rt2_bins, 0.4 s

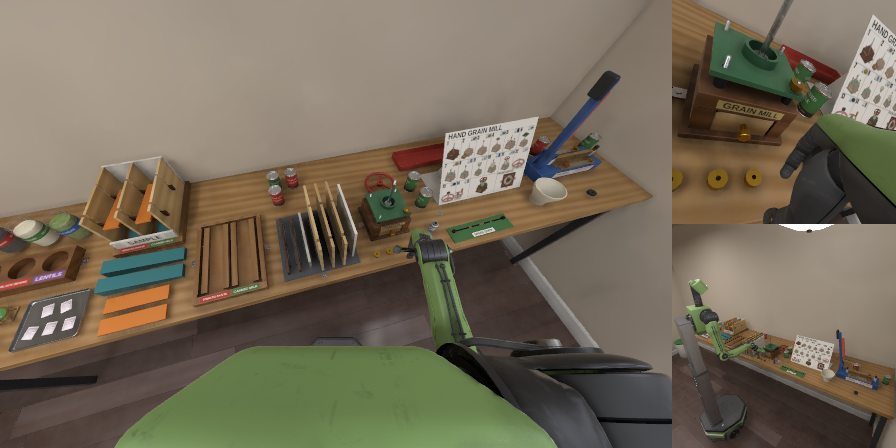R 465 -264 80, 0 1 -100, 95 -32 0, 22, tips 15 21 124, 15 72 126, 6 44 74, -10 40 66. Base. Head 0 58. Camera 118 0 803, 53 0 -85, 0 -100 0

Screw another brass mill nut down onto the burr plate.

0 140 131 123 128 128 133 194 128 128 128 129 129 128 128 128 128 128 128 128 128 128 128 128 128
